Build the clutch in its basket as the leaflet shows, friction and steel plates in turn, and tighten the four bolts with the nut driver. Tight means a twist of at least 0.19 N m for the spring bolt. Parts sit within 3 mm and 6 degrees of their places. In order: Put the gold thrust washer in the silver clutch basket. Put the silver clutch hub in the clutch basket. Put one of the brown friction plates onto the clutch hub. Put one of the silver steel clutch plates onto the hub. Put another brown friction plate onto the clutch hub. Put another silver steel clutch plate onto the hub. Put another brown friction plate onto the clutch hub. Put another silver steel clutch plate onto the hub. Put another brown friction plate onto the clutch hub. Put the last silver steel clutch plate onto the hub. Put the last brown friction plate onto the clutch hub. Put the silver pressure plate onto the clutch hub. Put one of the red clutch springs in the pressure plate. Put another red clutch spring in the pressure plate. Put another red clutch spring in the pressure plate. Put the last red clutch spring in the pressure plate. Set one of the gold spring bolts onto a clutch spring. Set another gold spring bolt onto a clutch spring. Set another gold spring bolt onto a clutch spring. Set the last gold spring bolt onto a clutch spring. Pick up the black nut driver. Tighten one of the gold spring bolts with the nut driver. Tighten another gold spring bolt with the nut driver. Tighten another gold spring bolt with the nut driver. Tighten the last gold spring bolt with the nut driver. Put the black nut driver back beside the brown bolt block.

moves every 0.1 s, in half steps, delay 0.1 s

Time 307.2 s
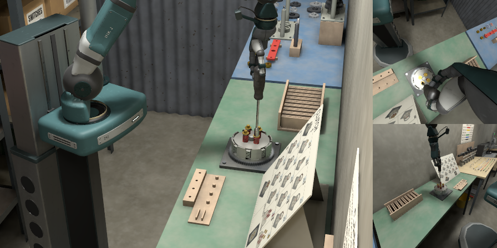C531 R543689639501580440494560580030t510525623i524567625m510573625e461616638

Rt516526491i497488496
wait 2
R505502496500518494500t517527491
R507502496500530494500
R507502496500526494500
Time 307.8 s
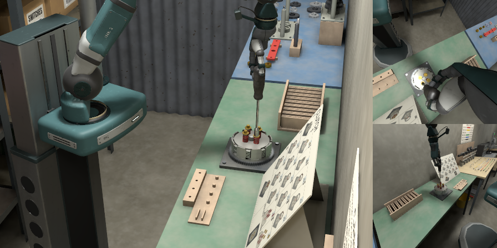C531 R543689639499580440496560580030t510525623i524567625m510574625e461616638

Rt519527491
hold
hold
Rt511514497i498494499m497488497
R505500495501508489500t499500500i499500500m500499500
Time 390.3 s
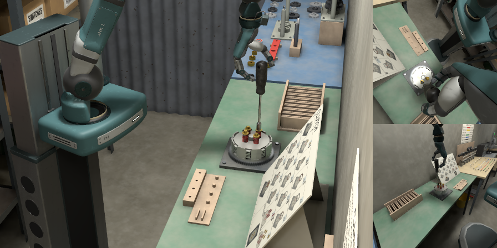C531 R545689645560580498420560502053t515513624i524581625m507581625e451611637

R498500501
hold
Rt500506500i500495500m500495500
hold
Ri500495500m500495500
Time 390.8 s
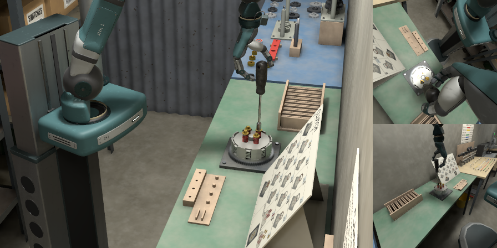C531 R545689645560580498420560502046t515516624i524578625m507577625e451611637

Rt500504500i500495500m500495500
Ri500495500m500495500
Rt500498500i500495500m500501500
Rt501500500i499500500m500499500
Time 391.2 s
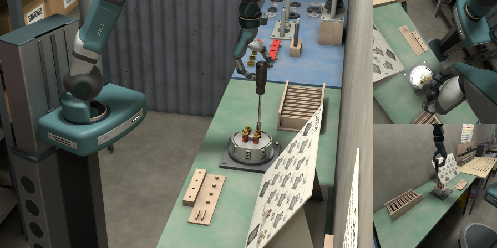C531 R545689645560580498420560502041t515517624i524573625m507575626e451611637

Rt501505500i499499500m500497499
Rt501511499i499497500m500495499
Rt500513498i500495499m500494498
R501500502500526500500m500493498
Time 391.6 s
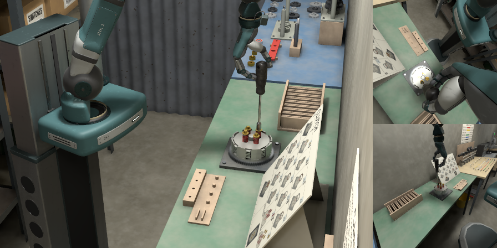C531 R545689645560580498420560502040t516519624i524573626m507575625e451611637

R504500507500570500500t500512498i499494499m500491498
R508500512500604500500
R508500512499616498500
R509500508499618498500
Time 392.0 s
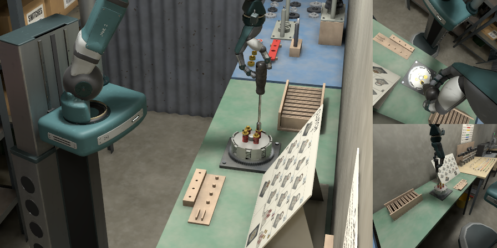C531 R546689646550580468432560543038t515520624i524572625m507575625e454613639

R510500505499618498500
R514500504499618498500
R513500502499618498500
R512500497499618498500
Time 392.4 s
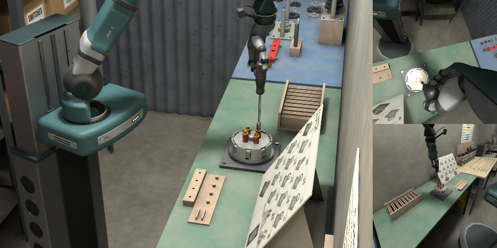C531 R546689647502580440496560580038t515520624i524572625m506575626e463618640

R512500492499618498500
R512500490500618500500
R510500491500618500500
R505500488500618500500
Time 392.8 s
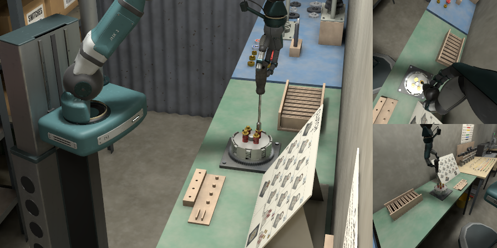C531 R547689646461580454551560561038t515520624i524572625m506575626e467620639

R502500487500618500500
R500500485500618500500
R500502485500618500500
R496500487501618502500
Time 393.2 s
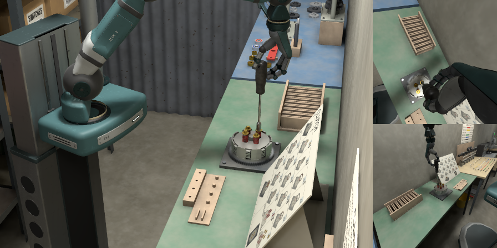C531 R547689645440580499580560501036t515522624i524572625m506573625e467620636

R493500490501618502500
R491500490501618502500
R489500491501618502500
R488500493501618502500
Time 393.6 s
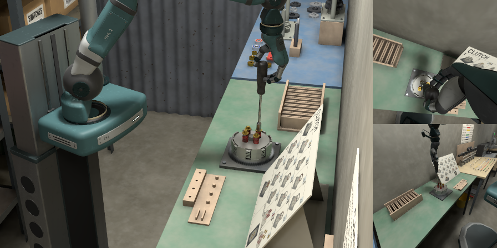C531 R547689644460580545553560440036t515522624i524572625m506573625e462617634

R487500498500618500500
R486500502500618500500
R487500504501616502500
R487500506501618502500
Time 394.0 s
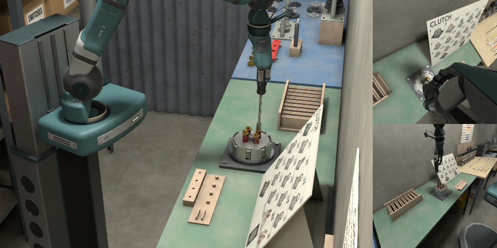C531 R546689644514580559482560422036t515522624i524572625m506573625e453612634

R490500509501618502500
R491500511500618500500
R493500512500618500500
R496500509500592500500
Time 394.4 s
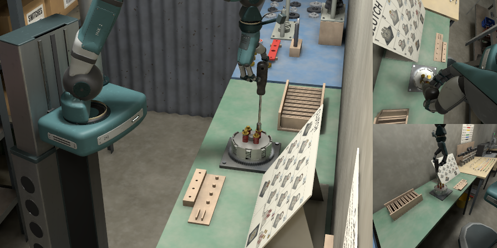C531 R545690645550580534434560455036t515522624i524572625m506573625e450611635

R502500506500546500500
R502500501
hold
R500500500499500498500
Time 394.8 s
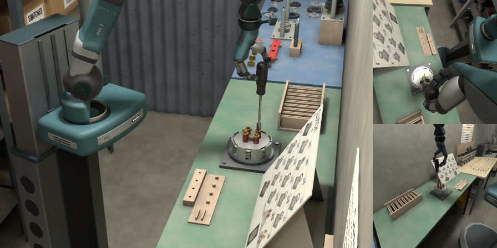C531 R545690645557581517423559478035t515522624i524572625m506573625e451611636

Rt501508499i499494499
hold
Rt501504499i500497499m500497499
R500498500t500501500i500501500m500501500
R502496499499492498500t500498500i500502500m500502500
R501496498499478498500t500496500i500504500m500504500
R503494495500450500500t500492500i500508500m500508500
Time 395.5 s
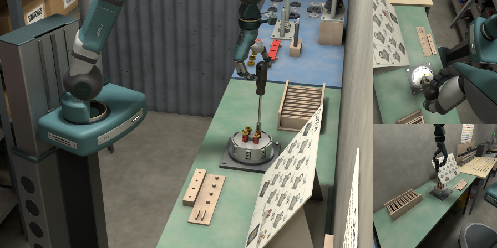C531 R545689645557580518423560476038t515521624i524574625m506574625e450611636

R504494491500416500500t500492500m500506500
R507496490500394500500t500495501
R510500491500386500500
R511500495500384500500
